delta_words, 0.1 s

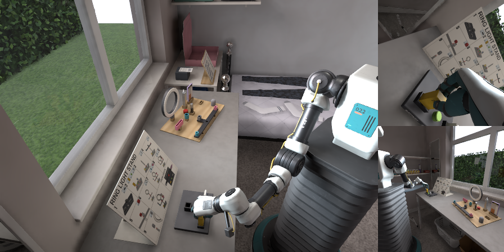R 13 913 537, -7 95 30, -99 -9 7, 13, tips 14 35 126, 21 65 128, 2 63 130, -10 40 66, -21 39 59. Base. Camera 1002, -3 63 78, 100 4 0

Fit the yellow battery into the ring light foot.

R down 4 tipaway 0 close 13t502523492i501479494m504482491r500500498l500500499 B500500500
